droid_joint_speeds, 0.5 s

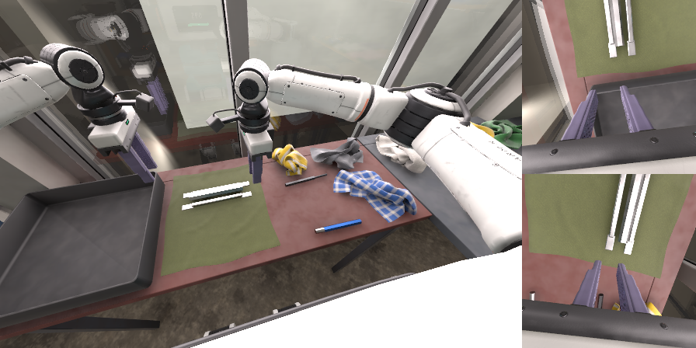R joints 85 25 -81 92 86 -97 -26, 477 -86 890, 0 1 -100, 100 5 0, 28. L joints 91 35 -84 80 90 -96 -45, 538 202 917, 0 -1 -100, -100 0 0, 41. Torso joints 311. Base. Head -14 49. Camera 146 -19 1277, 64 -16 -75, -25 -97 0

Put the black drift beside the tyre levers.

[-0.01, 0.51, 0.00, 0.21, 0.03, 0.02, -0.31, 0.78, 0.00, 0.00, 0.00, 0.00, 0.00, 0.00, 0.00, 0.68, 0.000, 0.000, 0.000, 0.000, 0.00, 0.00]
